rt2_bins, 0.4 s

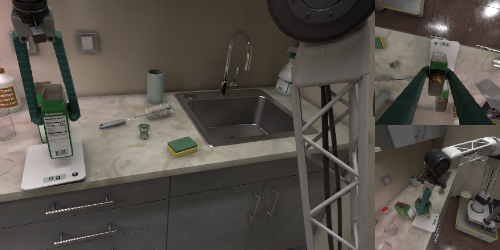R 645 593 1086, 31 3 -95, -9 100 0, 66. Camera -115 461 1471, 81 -30 -50, -31 -95 8

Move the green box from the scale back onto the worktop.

0 125 56 123 128 128 124 174
